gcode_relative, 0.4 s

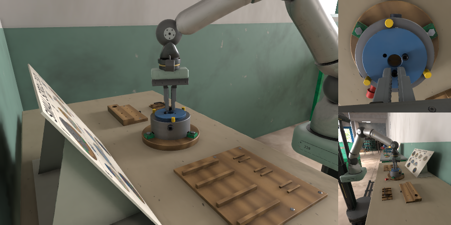R 541 -262 103, 0 0 -100, 91 -41 0, 9. Camera 905 367 348, -47 -82 -35, -86 50 -2

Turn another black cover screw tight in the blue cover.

G91 G1 X0.0 Y0.0 Z0.0 A0.1 B-0.1 C-49.7 S0.0
